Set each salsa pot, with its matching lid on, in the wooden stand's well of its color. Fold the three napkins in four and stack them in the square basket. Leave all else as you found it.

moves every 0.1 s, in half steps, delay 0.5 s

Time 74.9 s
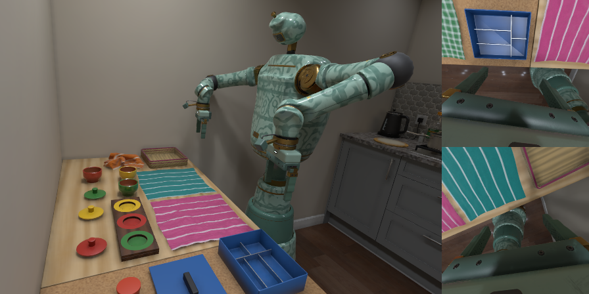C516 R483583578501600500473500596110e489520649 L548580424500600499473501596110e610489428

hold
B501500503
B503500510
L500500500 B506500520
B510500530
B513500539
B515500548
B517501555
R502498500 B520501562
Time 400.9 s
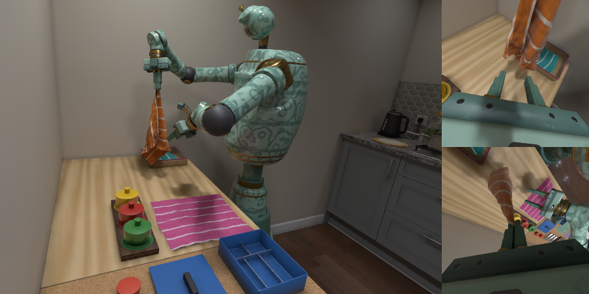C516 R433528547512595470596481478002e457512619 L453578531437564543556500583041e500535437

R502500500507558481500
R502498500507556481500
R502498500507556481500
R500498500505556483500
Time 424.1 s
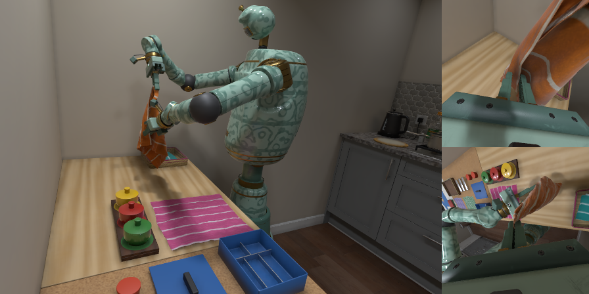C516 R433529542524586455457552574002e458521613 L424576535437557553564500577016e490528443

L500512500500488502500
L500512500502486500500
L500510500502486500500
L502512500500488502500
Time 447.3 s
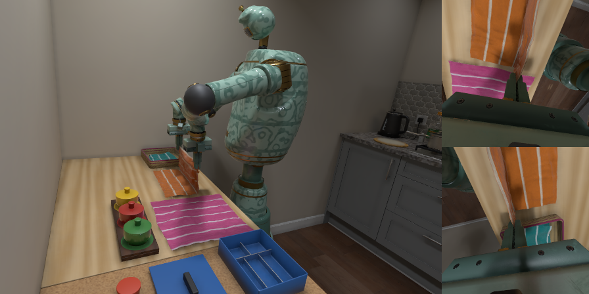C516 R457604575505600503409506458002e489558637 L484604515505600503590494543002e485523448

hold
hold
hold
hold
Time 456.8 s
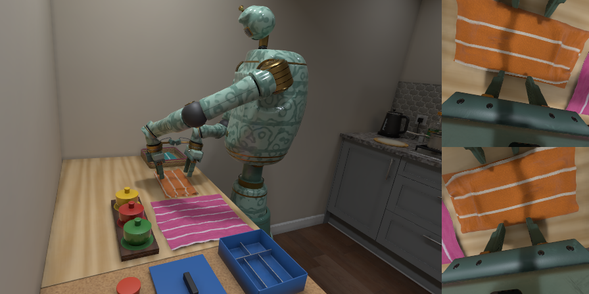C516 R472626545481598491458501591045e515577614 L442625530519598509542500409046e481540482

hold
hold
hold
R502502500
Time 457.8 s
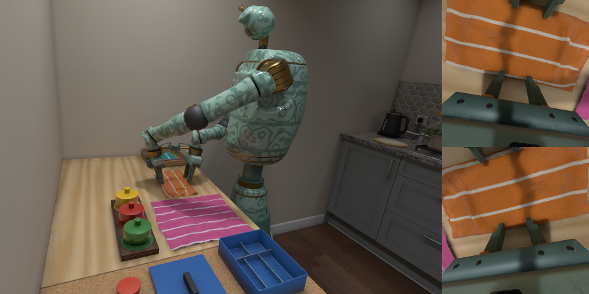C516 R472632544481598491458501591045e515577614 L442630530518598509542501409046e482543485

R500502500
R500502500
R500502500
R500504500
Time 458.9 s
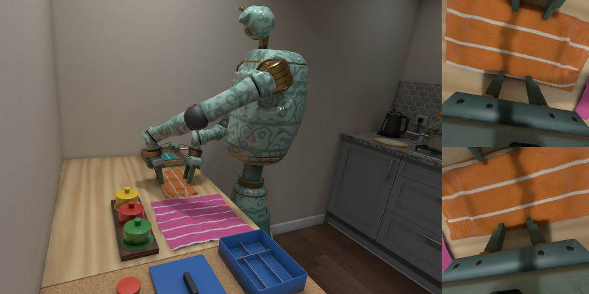C516 R472633544481598491458501591045e514576614 L442630530518598509542501409046e482543485

R508504503
R508504503
R508504503
R508504503
R508504503
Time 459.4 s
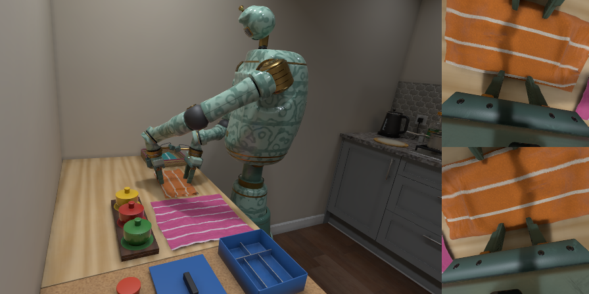C516 R472633544481598491458501591045e515577615 L442630530518598509542501409046e482543486

R508504503
R506506503
hold
hold
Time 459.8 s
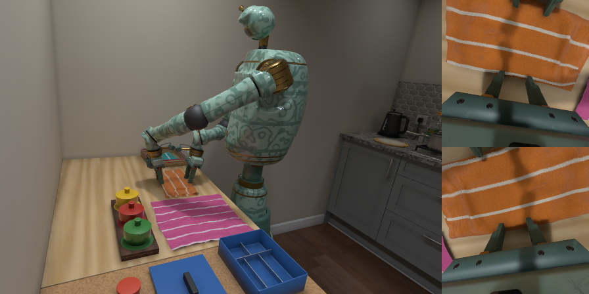C516 R473633545481598490458501591045e515577615 L442630530518598509542501409046e482543486

L504502503
L508506503
L508506503
L508506503
hold
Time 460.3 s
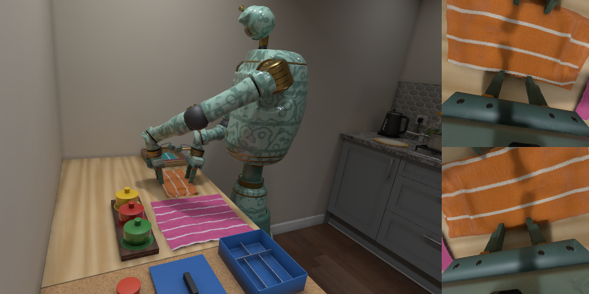C516 R474633545481598490458501591045e516577616 L442630530518598509542501409046e482543486

hold
hold
L500500500
L502502500
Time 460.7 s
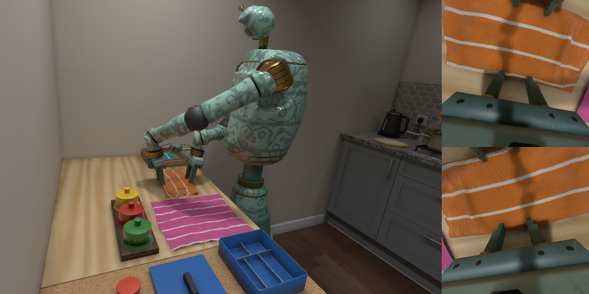C516 R474633545481598490458501591045e516577616 L443631531518598509542501409046e482544486

L502504500
L502506500
L502506500
L502506500
hold
L502504500
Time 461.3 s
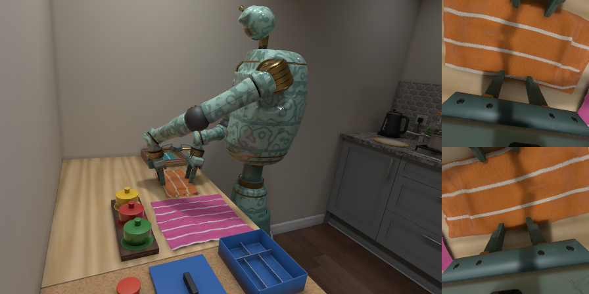C516 R474633545481598490458501591045e516577616 L443632531518598509542501409046e483544486

L502504500502500498500
hold
R502504502
hold
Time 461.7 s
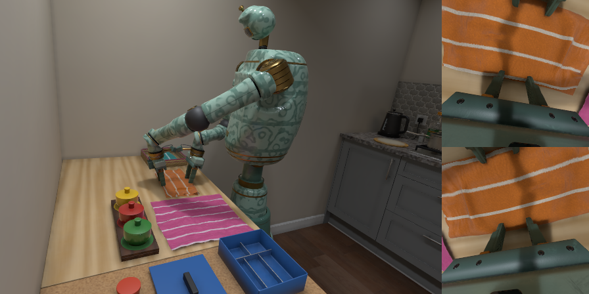C516 R474633545481598490458501591045e516577616 L443633531518598509542500409046e483544486

hold
hold
R502506502498500498500
R502506500 L502504500500500500500
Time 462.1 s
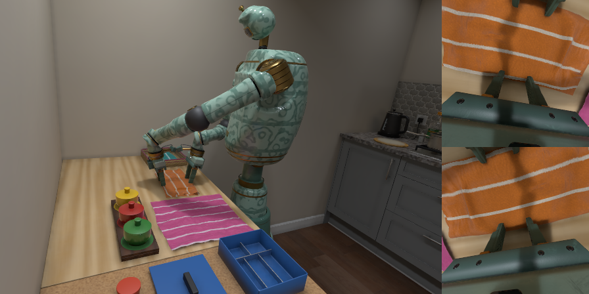C516 R474633545481598490458501591045e516577616 L444633531519598509542500409046e483544487

R502506502498500498497 L500504502500500500496
R501506504
R501506504498500498495 L499504504500500500496
R499506506 L499504506
R499506506500502500496 L499504506502500500496
R499504508500502500500 L499504504
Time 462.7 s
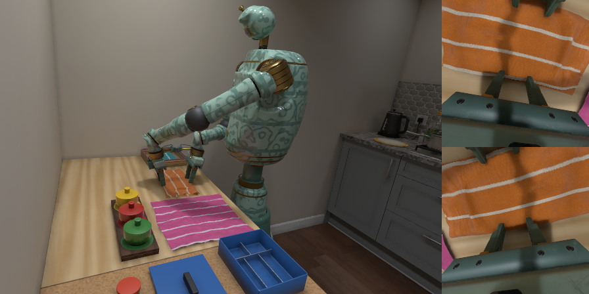C516 R474633545481598490458501591045e516577616 L444633531519598508541500409046e483544487

R499506506500500498496 L499504504500500500495
R499506506 L499504506
R499504506498500500496 L499504506500500500497
R497506508 L497504506
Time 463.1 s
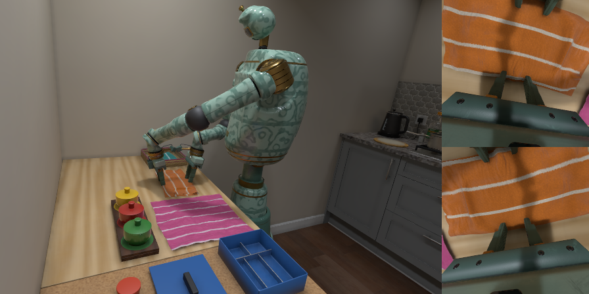C516 R474633546482598489458502591033e516577617 L443633532519598508541500409034e483544488

R497506506500500500497 L497504506502498500495
R497504508
R497504506500500498496 L499504504500500500497
R497504506 L499504506
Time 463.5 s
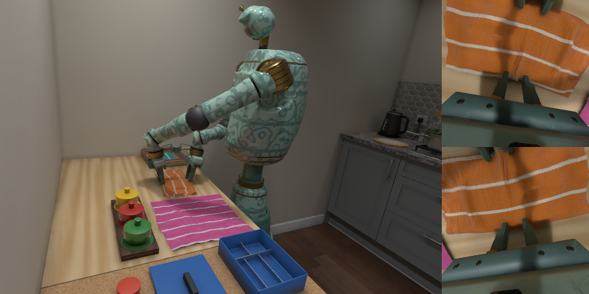C516 R474633547482598490458502591029e516577617 L443633532519598508541499409029e483544490

R499506508500500500496 L499504506500500500495
R499504508 L497504504
R499504506500500500496 L497504506502500500497
R497506506
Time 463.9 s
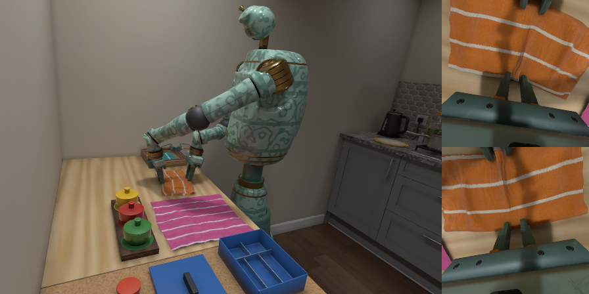C516 R473633548482598489458502591018e516576618 L442633533519598509542500409018e483544491

R497506508500500500495 L499504506500500500495
R496506512 L497504508500500500495
R496506510 L497504508
hold
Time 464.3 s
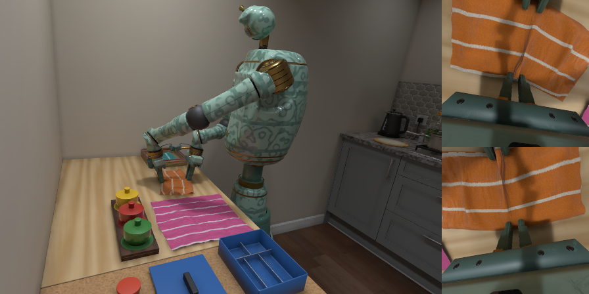C516 R473633549482598489458502591009e516576619 L442633534519598508542500409011e483544493

hold
R500504502
hold
R500506502
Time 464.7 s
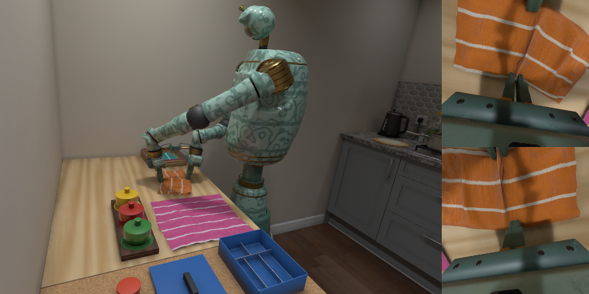C516 R472633550482598489458502591000e516576620 L441633536519598508541500409006e483544495

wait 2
R500496500
R500492500502502500515
R503490496504506501500
R506492491502510500521
R508496487500512500500 L502504500500500500490
R509498485500512500516
R509500485502512500500
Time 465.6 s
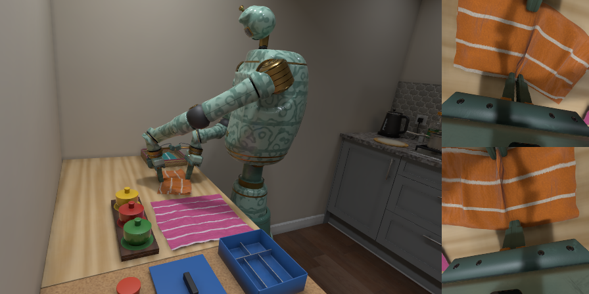C516 R472633550482598489458502591000e516576620 L441633536519598508541500409006e483544496

R508500487502512500506
R506500491500508500500
R503500494500504500500
R501500496500502500500
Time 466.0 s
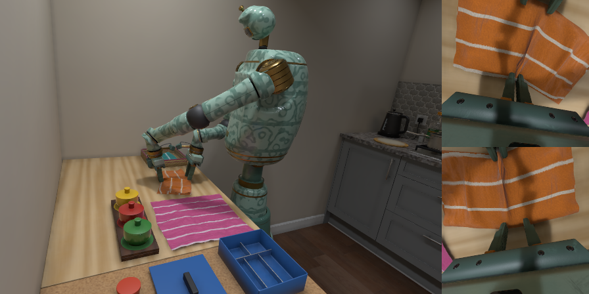C516 R473631548481598492464501593034e517577617 L441633536519598508541500409006e483544496

hold
hold
hold
hold
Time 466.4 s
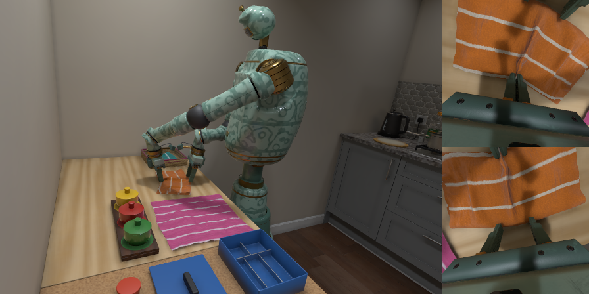C516 R475631546481598494472500596056e520578613 L441633536519598508541500409002e483544496

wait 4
R504504503
R506506503
R504504503
hold
hold
R500500500
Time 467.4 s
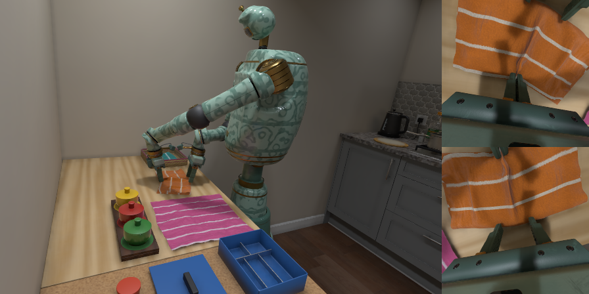C516 R475631545481598494472500596056e520578612 L441633536519598508541500409002e483544496

hold
R500502500
R500506500
R498506500
R498506500
R498506500
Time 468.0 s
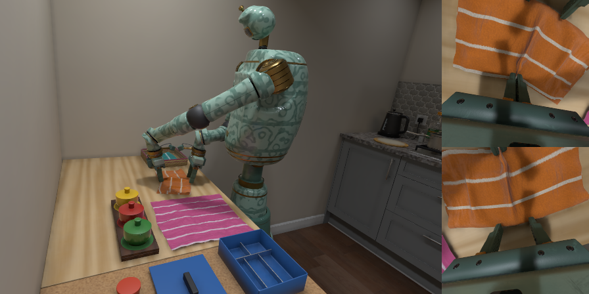C516 R476632546481598494472500596056e520578613 L441633536519598508541500409002e483544496

R500508500
hold
R500506500
hold
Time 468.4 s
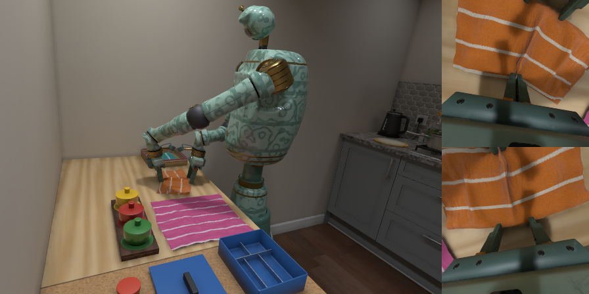C516 R475633546480598494472500596055e520578613 L441633536519598508541500409002e483544496

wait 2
R500506500500500498500
R500506500501500494500
R498506500502500490500
R498504500504500487500
R498504500504500487500
R498504500502500490500
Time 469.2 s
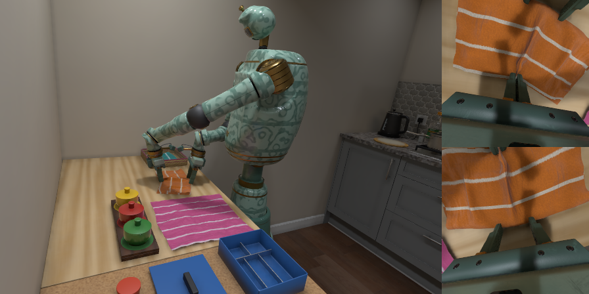C516 R475633546481598494472500596055e520578613 L441633536519598508541500409002e483544496

R500504500501500494500
R500506500
hold
hold
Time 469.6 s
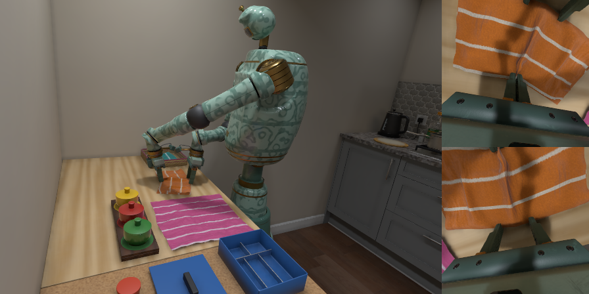C516 R475633546488599496472500596055e519578610 L441633536519598508541500409002e483544496

hold
hold
hold
hold
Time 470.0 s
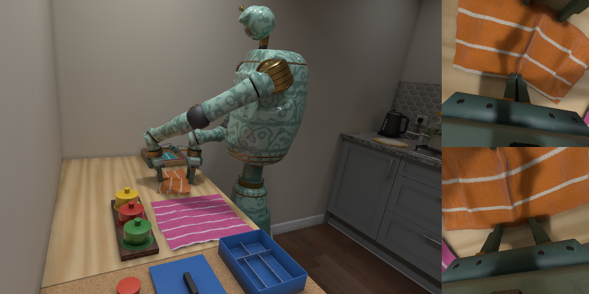C516 R475633545492600497472500596056e518577608 L441633536519598508541500409002e483544496

R500506500500500500496
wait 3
R500504502500500498495
R500506502
R500506500500500500500
hold
R500506500500500500496
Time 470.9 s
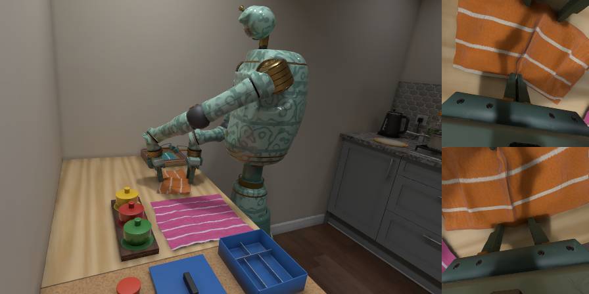C516 R475633545492600497472500596052e518577608 L441633536519598508541500409002e483544496

hold
hold
hold
R502506502500500500496
hold
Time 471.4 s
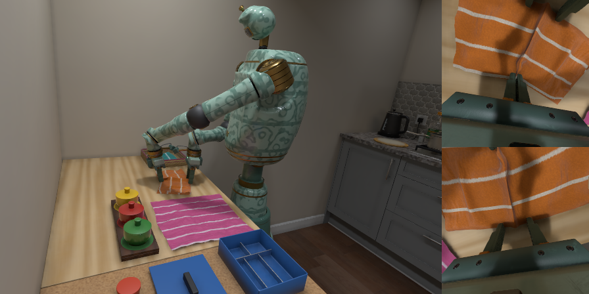C516 R475633545493600498472500596047e518577608 L441633536519598508541500409002e483544496

hold
hold
R502508500500500500495
hold
hold
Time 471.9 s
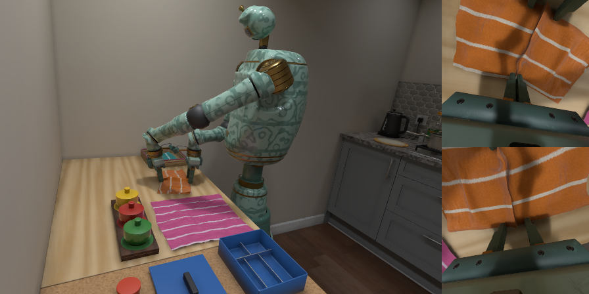C516 R475633545493600497472500596039e518577608 L441633536519598508541500409002e483544496

R502506502500500498500
R502506502500500498496
hold
hold
hold
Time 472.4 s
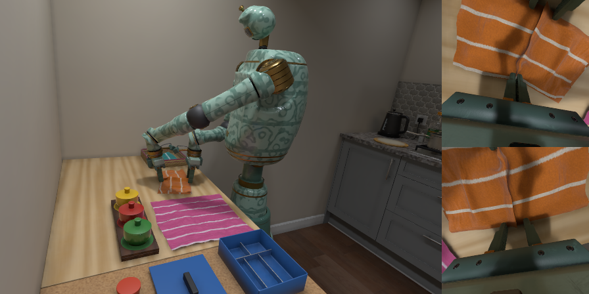C516 R475633545492600497472500596034e518577608 L441633536519598508541500409002e483544496

R502506500500500500496
hold
hold
hold
R500508500500500498495
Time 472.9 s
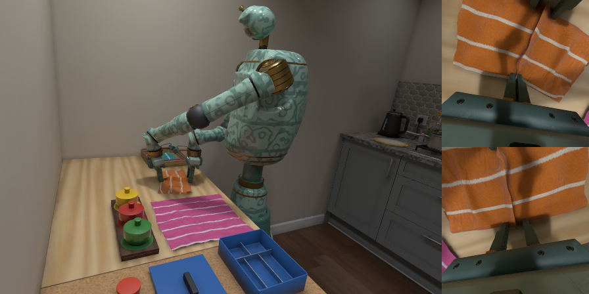C516 R475633545493600497472500596030e518577608 L441633536519598508541500409002e483544496

hold
R502506502
hold
R502506500500500500496
hold
